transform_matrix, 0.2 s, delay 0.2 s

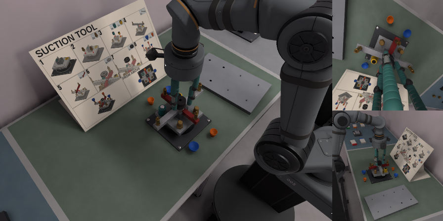R 216 -410 124, 0 0 -100, 37 93 0, 44. Camera 550 -136 675, -41 -41 -82, -71 70 0
matrix: -0.928 0.373 0.000 0.216 0.373 0.928 0.000 -0.410 0.000 0.000 -1.000 0.124; gripper: 0.044

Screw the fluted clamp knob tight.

matrix: -0.864 -0.503 -0.001 0.216 -0.503 0.864 -0.003 -0.410 0.002 -0.002 -1.000 0.124
